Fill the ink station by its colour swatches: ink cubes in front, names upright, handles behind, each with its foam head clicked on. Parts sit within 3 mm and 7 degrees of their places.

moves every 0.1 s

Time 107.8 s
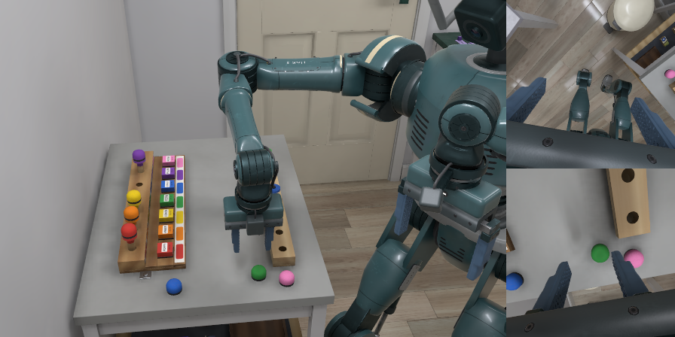C533 R502689456498599514599500513053e492620522 L565632392500600500436500577110e632589361

R507519497
R501510500
R500503500
hold
hold
R500504499
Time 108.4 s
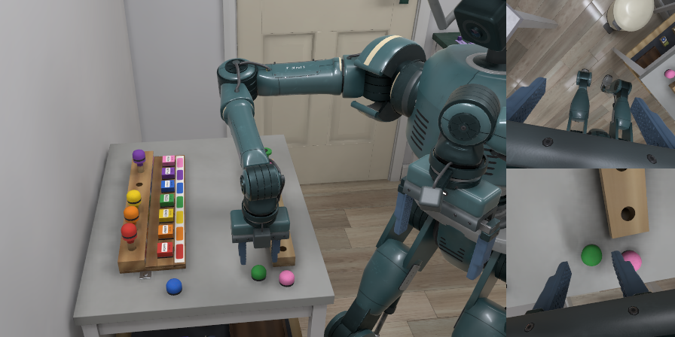C533 R504695455498599514599500513053e492623520 L565631392500600500436500577110e632589361

R500509498
R500516498
R500520499500500500491
R500518500
R500512500
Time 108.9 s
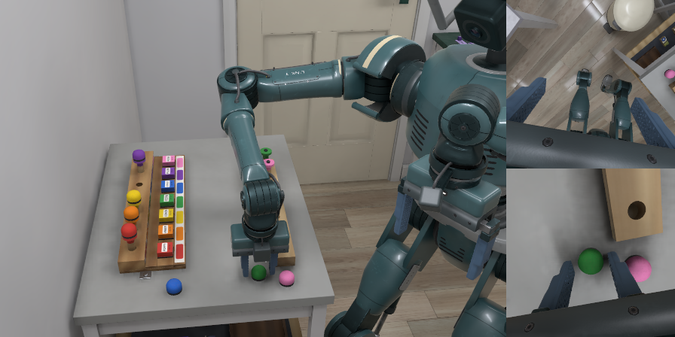C533 R504703455498599514599500513044e492627518 L565631392500600500436500577110e632589361

R499505500
R500502500
hold
R500500500500500500476
hold
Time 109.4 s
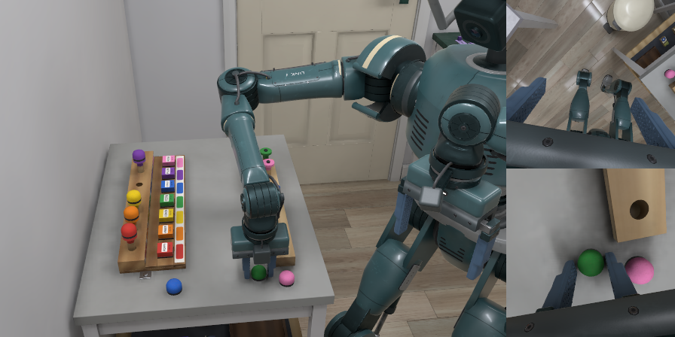C533 R504704454498599514599500513038e493627518 L565631392500600500436500577110e632589361

hold
hold
hold
hold
hold
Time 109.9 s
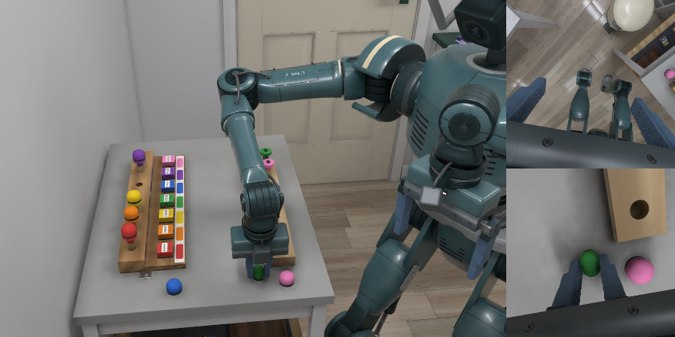C533 R504704454498599514599500513023e493627518 L565631392500600500436500577110e632589361

R500492500
R500483503
R501471513
R502462525
R502463540
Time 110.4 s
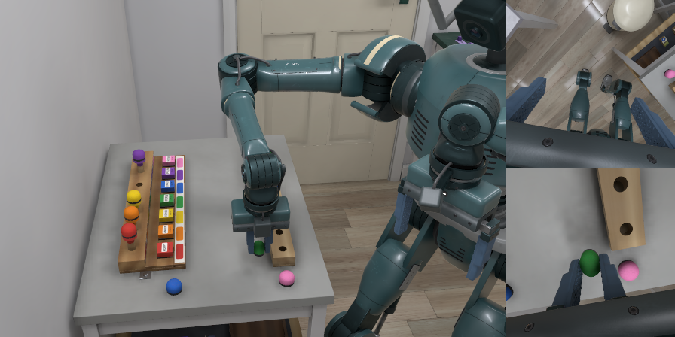C533 R504690462498599513599500513023e492622526 L565631392500600500436500577110e632589361

R503469550
R504475556
R504480559e522491562
R503485559
R503488560
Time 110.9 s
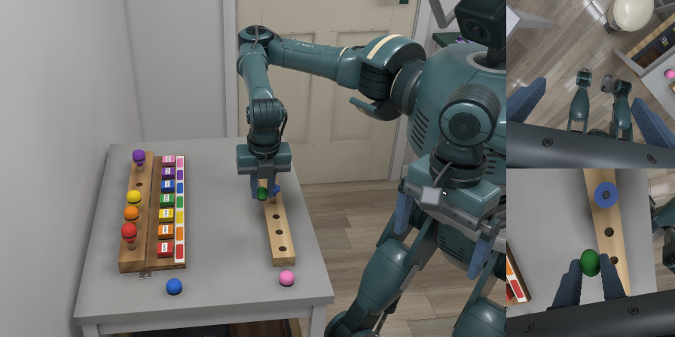C533 R506678494498599513599500513023e502617558 L565631392500600500436500577110e633588361

R504491562
R504492561
R503495561
R503497562
R503500563500500500500e573510538
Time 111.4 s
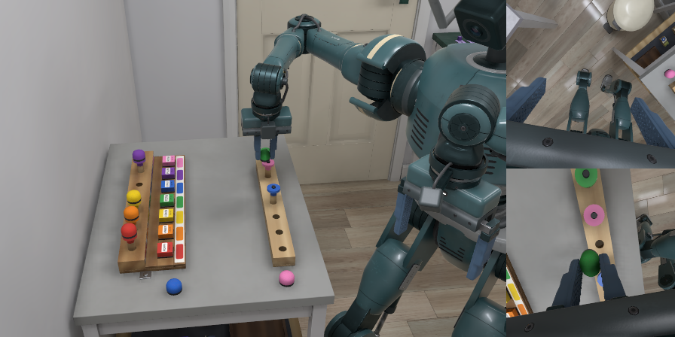C533 R507675524498599514599500512023e533620588 L565632392500600500436500577110e633588361

R503503560e570509527
R503507556e563506517
R502511549e551504509
R501514530e530501504
R501514514
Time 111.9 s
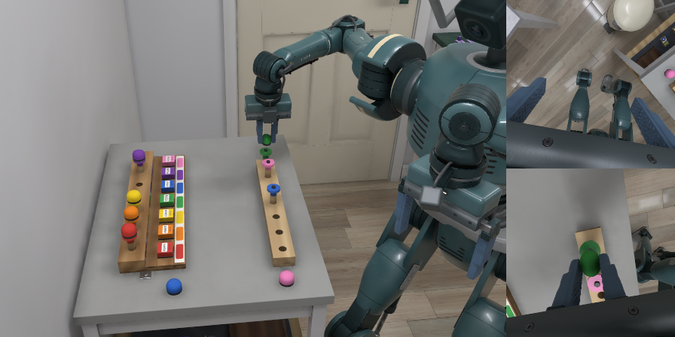C533 R509679551498599513599500512023e563623597 L565631393500600500436500577110e632588361

R500508504
hold
hold
hold
R499503500
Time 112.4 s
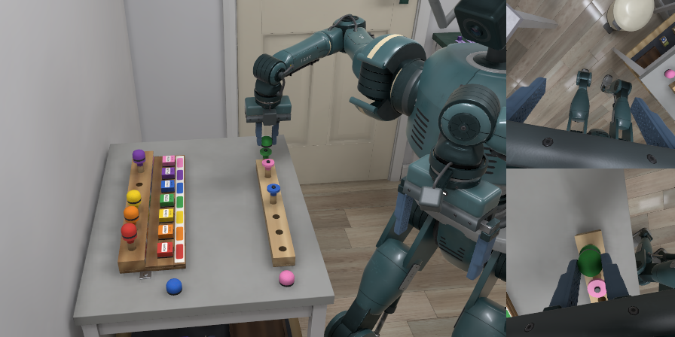C533 R509681552498599514599500513028e564623597 L565631392500600500436500577110e633588361

R499506500
R499508500
R499509500
R500508501
R500507500
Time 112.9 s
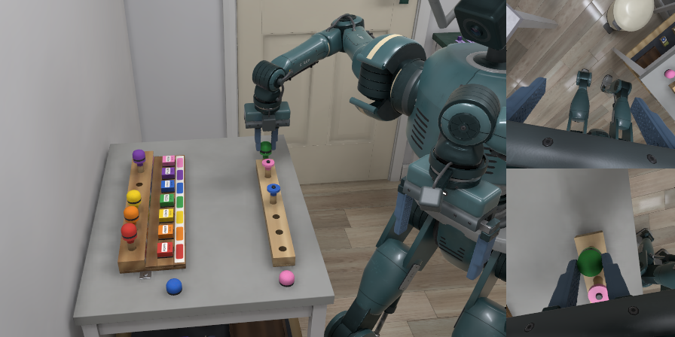C533 R509685552498599514599500513029e564623597 L565631392500600500436500577110e633588361

R500504500
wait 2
R500504501
R500506500
R499508500
R499509501
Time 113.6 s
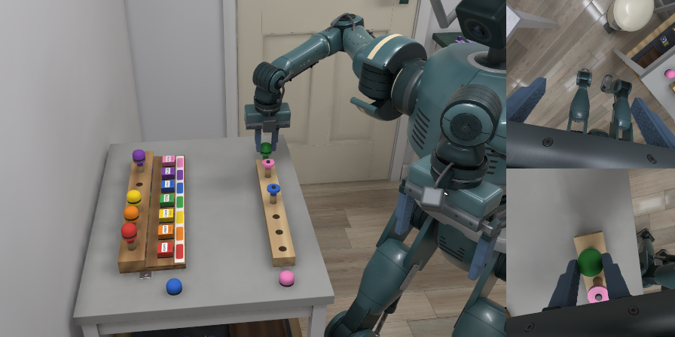C533 R509686552498599515599500513029e563622597 L566631392500600500436500577110e632588361

hold
hold
R500504501
R500498501e503502500
R500492501e503502500
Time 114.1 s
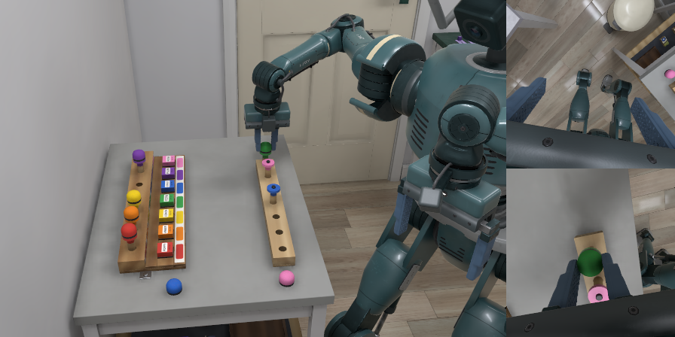C533 R509685552498599514599500513029e563623597 L565632392500600500436500577110e633589361

R500488500e502503500
R500491500e501501500
hold
hold
hold
R500492500
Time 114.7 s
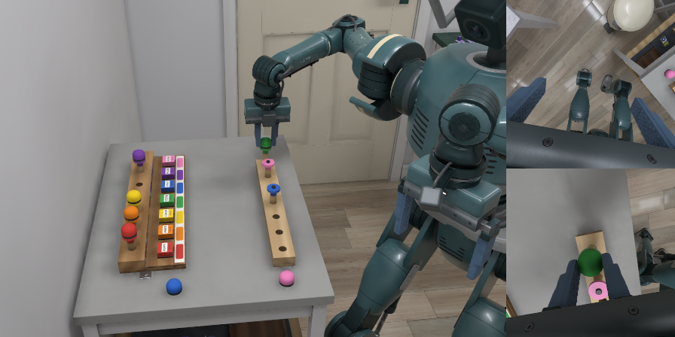C533 R509682552498599514599500513029e564623597 L565631392500600500436500577110e632588361

R498484499
R487478493
R474476486
R460479480e449499490
R450485475e440497483
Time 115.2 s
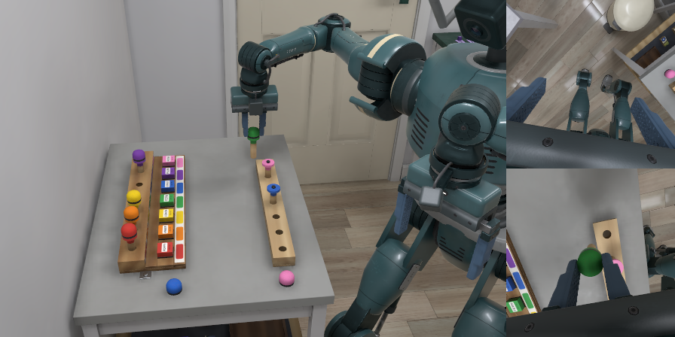C533 R498671547499599514599500512029e550622594 L565631392500600500436500577110e633588361

R446489472e441495478
R445492472e444493473
R444495472e449492469
R444498471
R444500472
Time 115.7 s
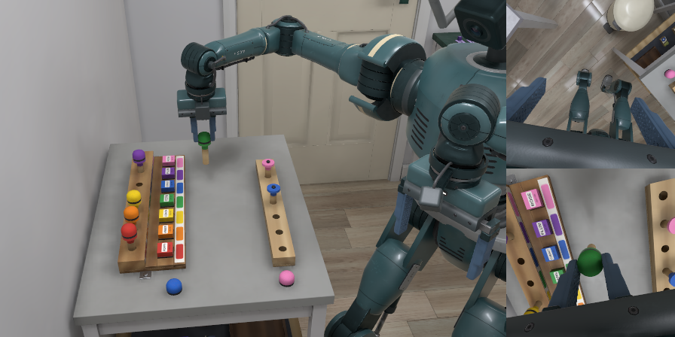C533 R467667531499599514599499512029e519618578 L565631392500600500436500577110e633588361

R444502472
R443504472499500501500
R444507472
R448511474
R456515478
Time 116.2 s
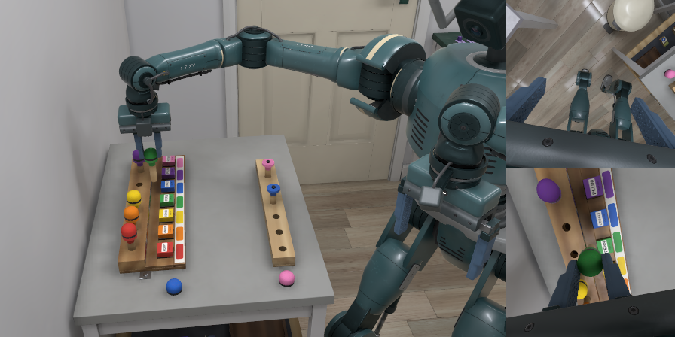C533 R438670516500599513599499512029e499617552 L565631392500600500436500577110e633588361

R471517487
R486516495
R495510501
hold
hold
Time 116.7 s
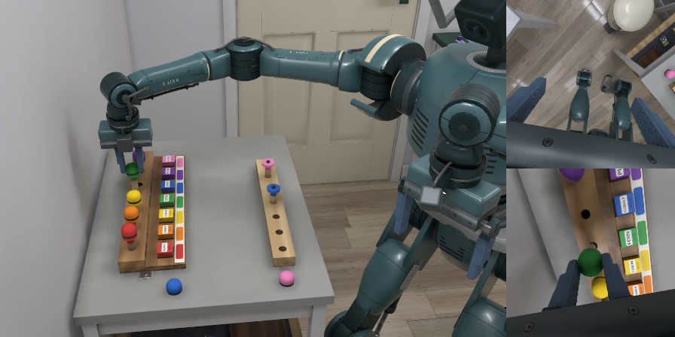C533 R430676512498599514599500512029e496619542 L565631392500600500436500577110e633588361

hold
R501502500
R502506500
R502511500
R501514500
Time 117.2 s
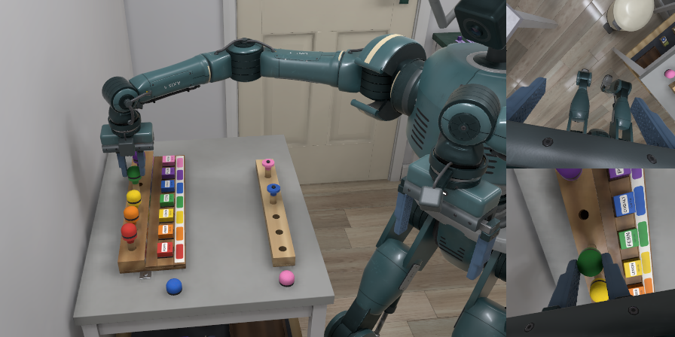C533 R430679512498599514599500512029e496620543 L565631392500600500436500577110e632588361

R500515500
R500514501
R500512501
R500508501
R499504501
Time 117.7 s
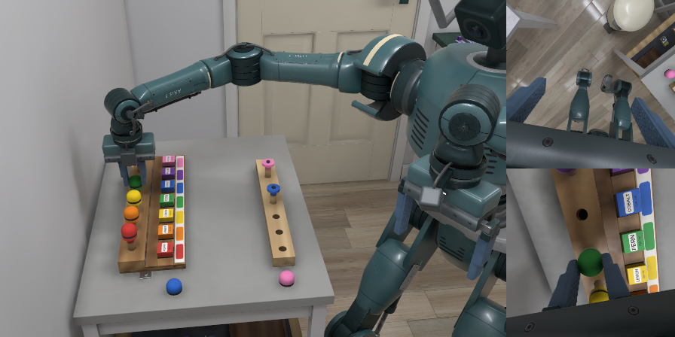C533 R430686512498599513599500513029e496622543 L565631392500600500436500577110e633588361

hold
hold
R500501501500500500514
R500500501
hold
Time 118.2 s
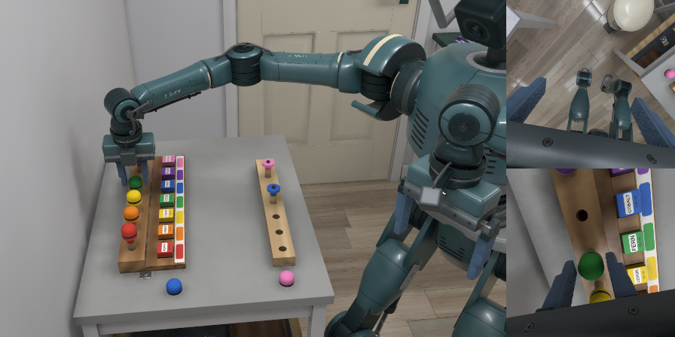C533 R430686512499599513599500512043e496622543 L565631392500600500436500577110e632588361

hold
hold
hold
hold
hold
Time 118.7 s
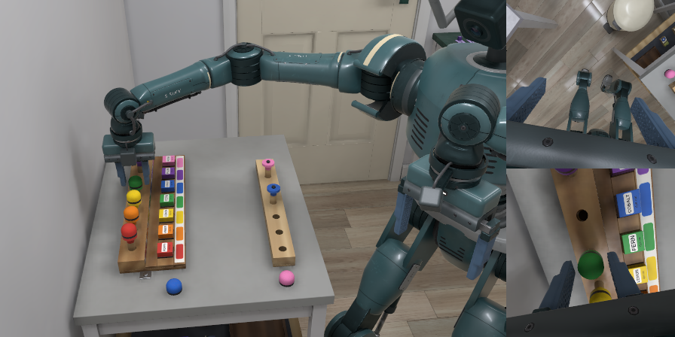C533 R430686512499599513599500512043e496622543 L565631392500600500436500577110e632588361

hold
hold
hold
R500499500
R500493500
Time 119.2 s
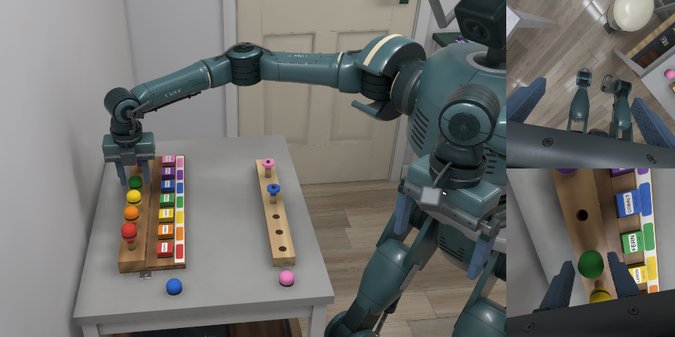C533 R430685512499599513599500512043e496622543 L565631392500600500436500577110e632588361

R500486499501500500510e501491501
R503482494
R507481486
R513484471501499500500
R519489458503500500500
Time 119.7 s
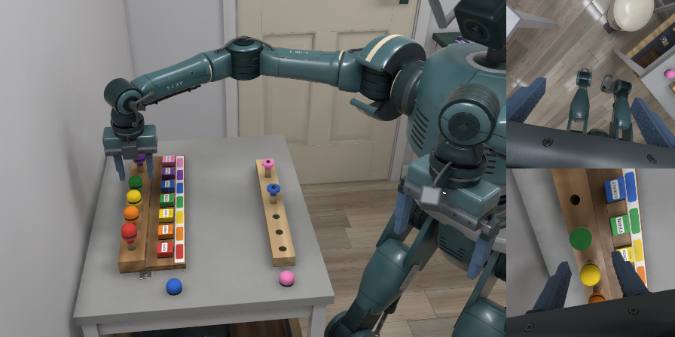C533 R435676503498599515599500513053e495618542 L565631393500600500436500577110e632588361

R523495451503500500500
R524499448503500500500
R524502449503500500500
R524505448503500500500
R524508448503500500500
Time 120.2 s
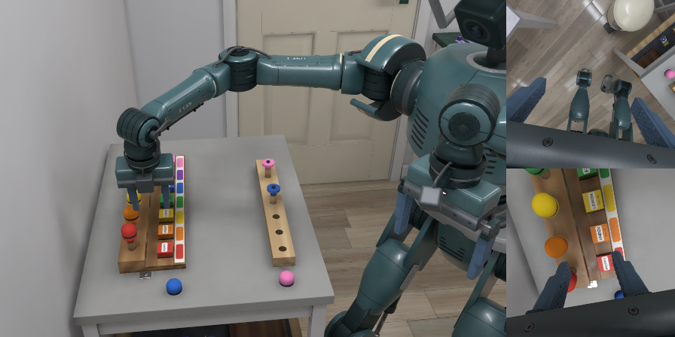C533 R447676477498598520599500513053e492618526 L565631392500600500436500577110e632588361

R523511449502500500500
R523516450502500500500
R522520452503500500500
R518526460
R514530468501500501500
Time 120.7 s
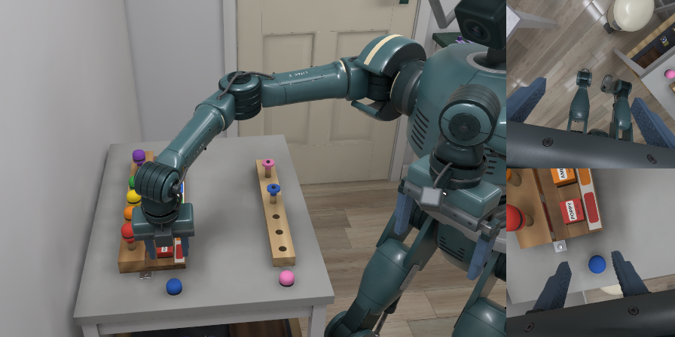C533 R459688449497597525599500513053e494623504 L565631392500600500436500577110e632588361

R507526482
R502518494500500500500
R500509499
hold
hold
hold
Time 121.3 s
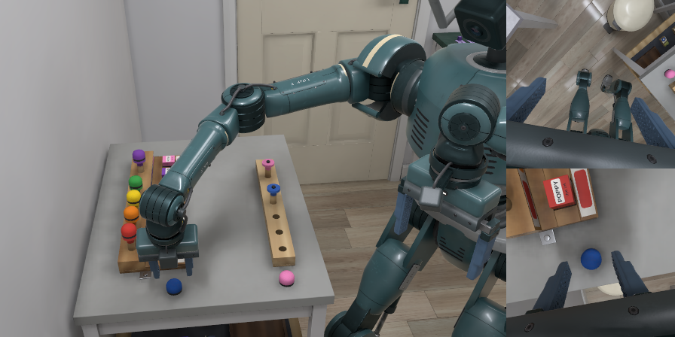C533 R461695446497597526599500513053e496627498 L565631392500600500436500577110e632588361

R499504500
R499509499
R500516499
R500520499500500500491
R499517500
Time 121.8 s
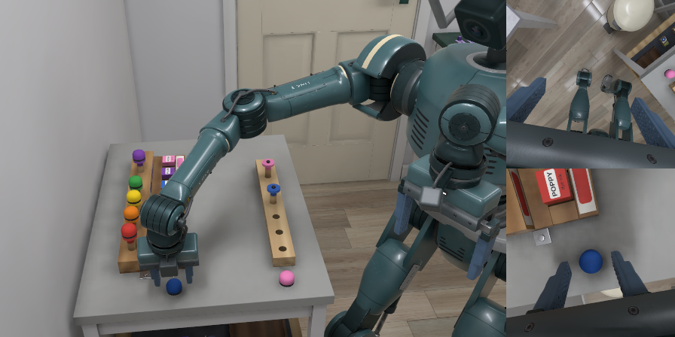C533 R461700445497597526599500513053e497630496 L565631392500600500436500577110e633588361

R499511500
R500505500
hold
hold
R500500500500500500476
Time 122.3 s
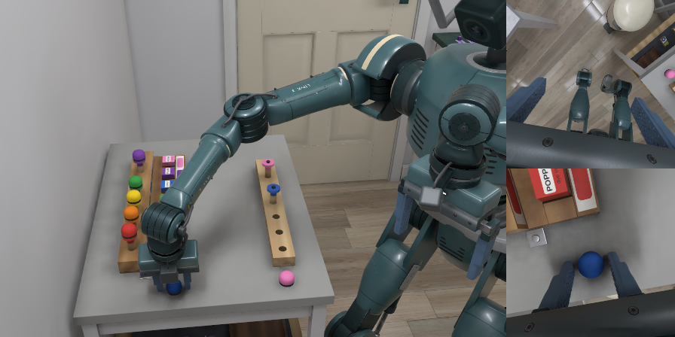C533 R460704445497597526599500513044e497632495 L565631392500600500436500577110e633588361

hold
hold
hold
hold
hold
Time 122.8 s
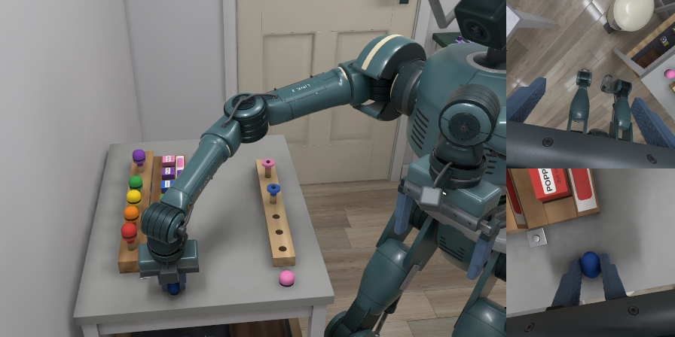C533 R460704445497597526599500513024e497632495 L565631392500600500436500577110e632588361

hold
hold
R500492500
R501482502
R508470510500502500500
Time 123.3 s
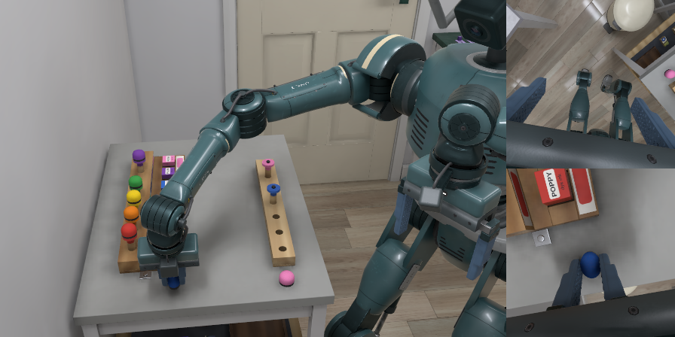C533 R461700446497597526599500513023e496630497 L565631392500600500436500577110e632588361

R516461520500505500500e489477535
R524461531500507500500e489477544
R530467539501509500500
R535474545501510499500
R537479547501510499500
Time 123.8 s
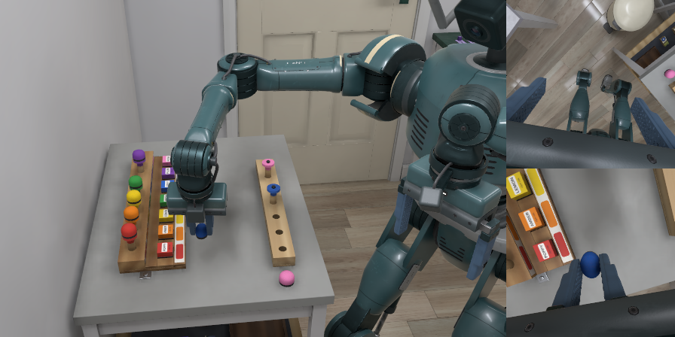C533 R474682463500597525600501499023e492620522 L565631392500600500436500577110e633588361

R538483549501511499500
R538487548500512499500
R539491549501512499500
R540494550501511499500
R539498550501511499500
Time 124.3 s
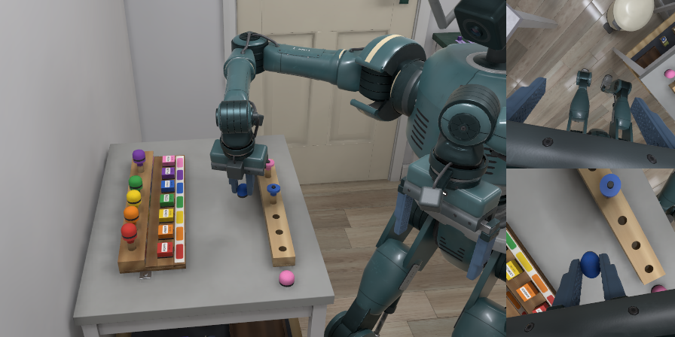C533 R497675492505597525597500477023e499618550 L565631392500600500436500577110e633588361

R539502549501512499500
R536506545500511499500
R531511539500509499500
R520514525501506500500
R509514511501503500500
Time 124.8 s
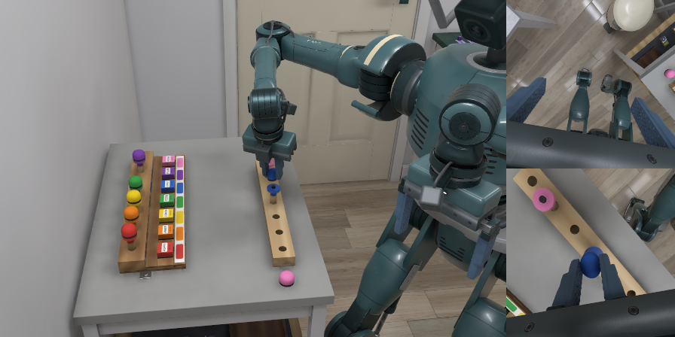C533 R513680511509597524592500462023e513619572 L565631393500600500436500577110e633588361

R503509503
hold
R500501500
hold
hold
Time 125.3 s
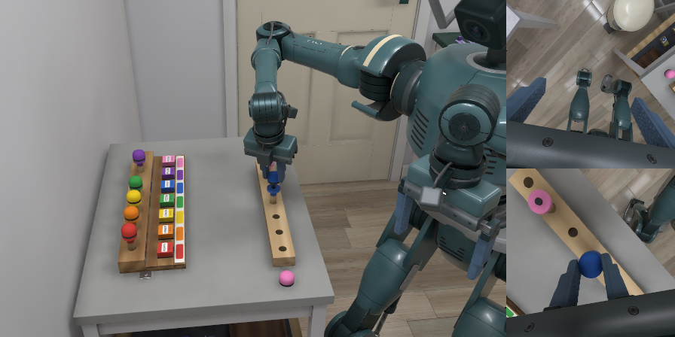C533 R513681511510597524592500461028e514619573 L565631392500600500436500577110e632588361

R499502499
R499504497
R500507498
R500509499
R500508500
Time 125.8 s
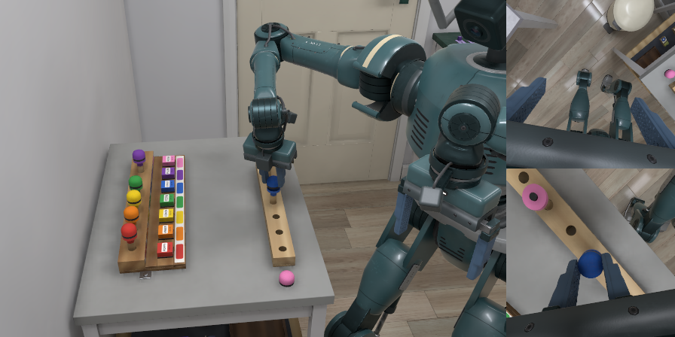C533 R513684511510597524592500461029e513620572 L565631392500600500436500577110e632588361

R500506500
hold
R500501500
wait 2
R500503500
R500505500
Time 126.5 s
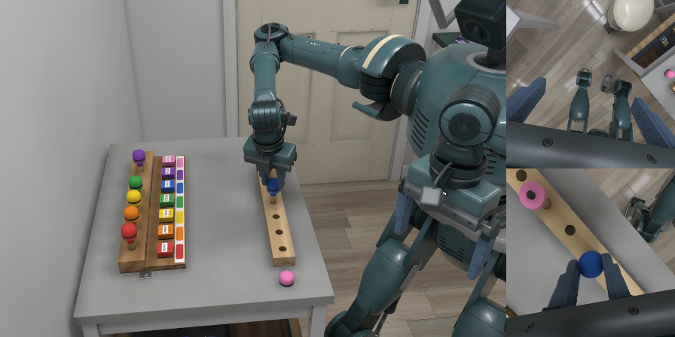C533 R513686511510597524592500461029e512620572 L565631392500600500436500577110e632588361

R500507500
R499508501
R499508501
R500507501
R500502501
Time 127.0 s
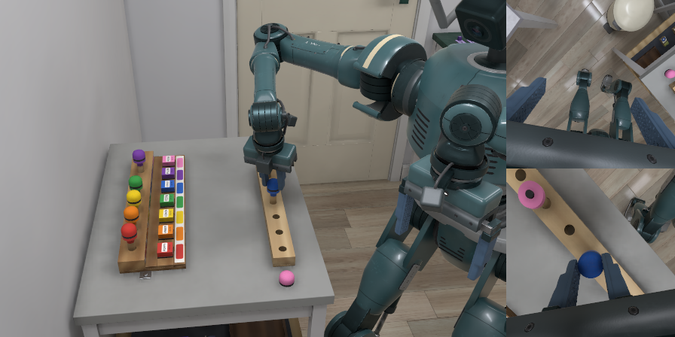C533 R513686510510597524592500461029e512620571 L566632392500600500436500577110e633588361

R500496501
R500490501
R500487501
R500492500
hold
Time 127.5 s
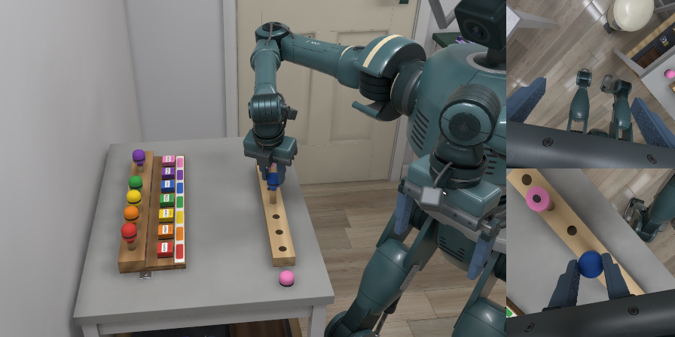C533 R513682511510597524592500461029e513620572 L565631392500600500436500577110e632588361

R500500500
hold
R500499500
R500492500
R498484501
R487478503500498500500
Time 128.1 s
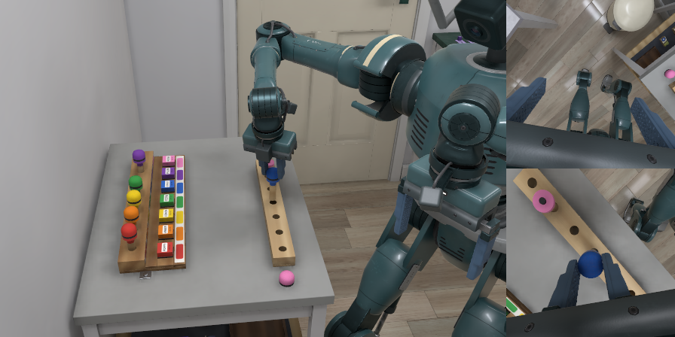C533 R512678511510597524592500461029e513619573 L565631392500600500436500577110e632588361

R473477505500495500500
R458480508500492500500
R447484511500490500500
R442489512500489500500
R440493512500489501500
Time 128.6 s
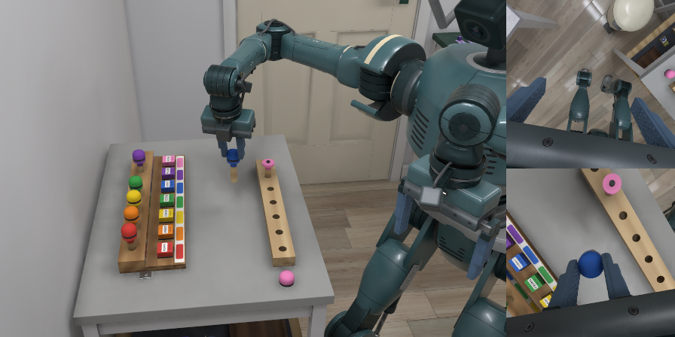C533 R485668516507597525597499477029e513618572 L565631392500600500436500577110e632588361

R439496512500489501500e490496489 Le500500500
R439498512500489501500
R438499511500489501500
R439502511500489501500
R439504512500489501500
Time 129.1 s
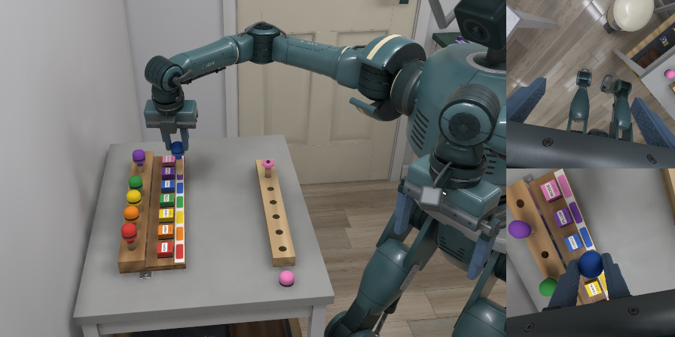C533 R452667523502597526600499497029e506617563 L565631392500600500436500577110e632588361

R440507511500489502500
R444512510500490502500
R452516509500491502500
R468517506500494501500
R485516503500497501500
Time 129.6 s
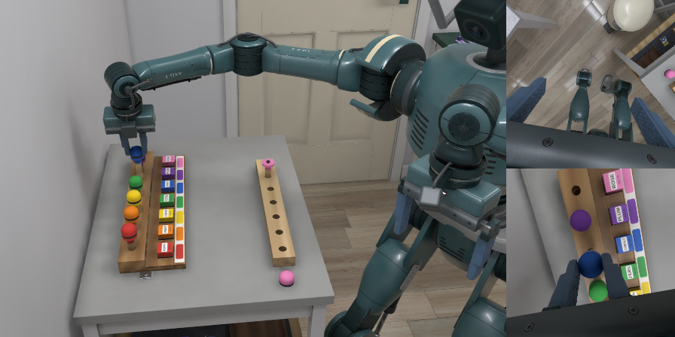C533 R429674528498597525599499512029e498618548 L565631392500600500436500577110e633588361

R495510500
hold
hold
hold
R501503499
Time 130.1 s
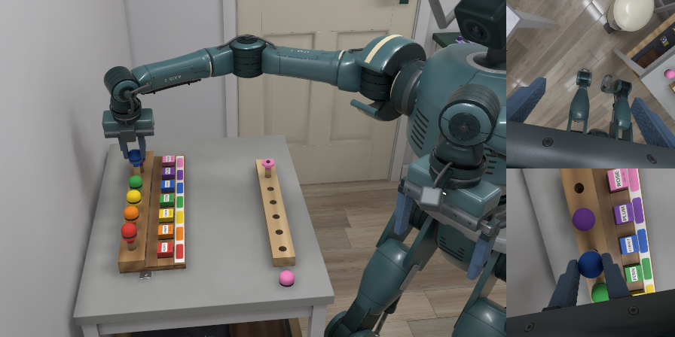C533 R428676528497597525599500513029e497619547 L565631392500600500436500577110e633588361

R502506499
R501510499
R500513500
R499515500
R499514501
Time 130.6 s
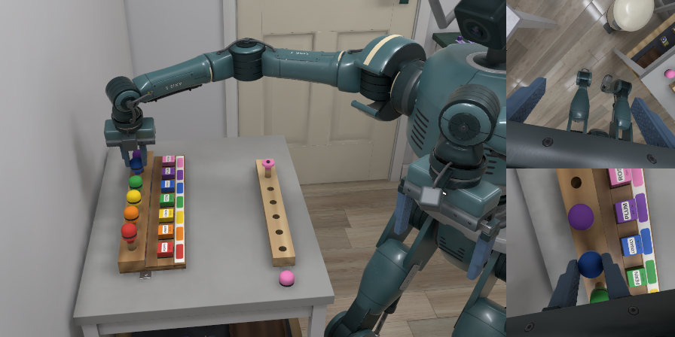C533 R429683527497597525599500513029e497621547 L565631392500600500436500577110e632588361

R500512501
R500508501
R500504501
hold
hold
R500501501501500500513
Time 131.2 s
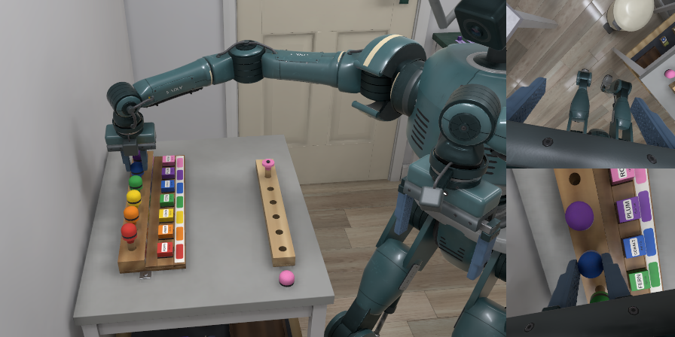C533 R429685528497597525599500513029e497622547 L565631392500600500436500577110e632588361

hold
R500500501
hold
hold
hold
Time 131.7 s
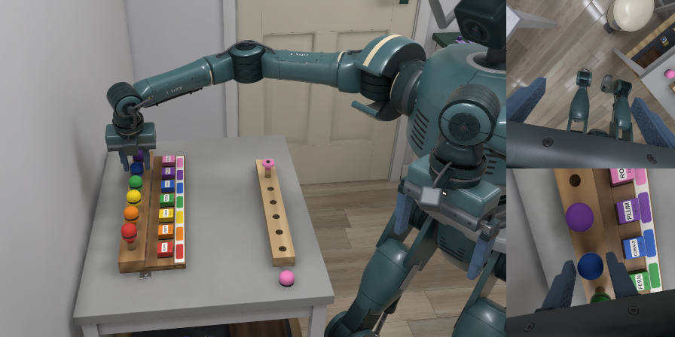C533 R429685528497597526599500513042e497622547 L565631392500600500436500577110e632588361

hold
hold
R500493500
R501485499500500500511
R506480495
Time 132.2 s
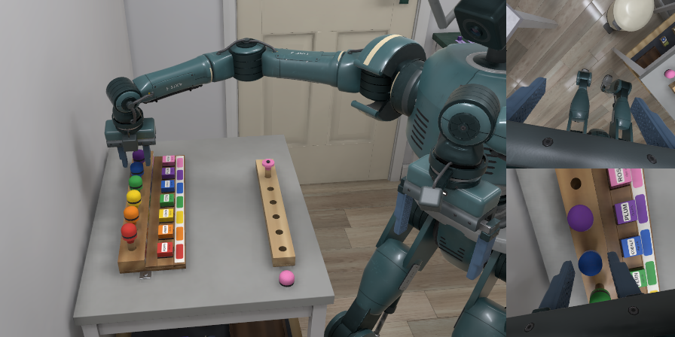C533 R429681527497597526599500513048e497621547 L565631392500600500436500577110e632588361

R514480488500501500500
R527484478500502500500
R538488469500503500500e505494513
R544492464500504499500e503496508
R546496461500504499500e500498502
